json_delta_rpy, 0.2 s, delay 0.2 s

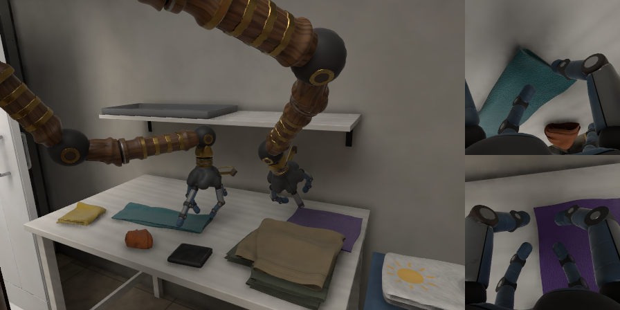R 872 -315 94, 66 -10 -75, -62 -62 -47, 60, tips 0 -40 179, 40 0 179, 0 40 179, -40 0 179. L 674 -31 56, 0 6 -100, -3 -100 -6, 44, tips 0 32 179, 146 0 158, 0 -31 179, -146 0 157. Base. Camera -216 -629 545, 85 45 -25, 46 -89 -3

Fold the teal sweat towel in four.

{"right": {"grip": 0.31}, "left": {"position": {"x": -0.3, "y": 1.1, "z": -6.1}}}
